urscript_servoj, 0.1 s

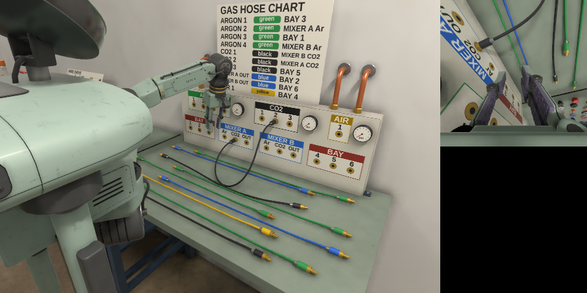R joints -54 113 81 74 -98 -104 -88, 799 183 153, 9 20 -98, -92 39 0, 30. Torso joints 550. Base. Camera -8 -458 519, 73 55 -41, 60 -80 -1
servoj([-0.9420, 1.9740, 1.4222, 1.2873, -1.7032, -1.8079, -1.5336])
rq_move(192)
set_torso([0.550])
set_base([0.000, 0.000, 0.0000])

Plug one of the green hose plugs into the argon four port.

servoj([-0.9646, 1.9435, 1.4800, 1.2113, -1.6676, -1.8136, -1.6840])
set_base([0.000, 0.000, -0.0001])
